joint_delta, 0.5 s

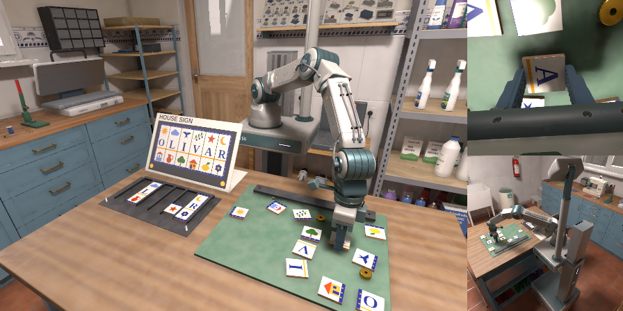R joints -49 64 -19 66 22 53 118, 563 417 30, 0 0 -100, -100 1 0, 49. Torso joints 603. Base. Camera 1148 423 531, -79 -44 -43, -47 88 -3

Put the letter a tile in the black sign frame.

R540423494582490497439490 B500500500
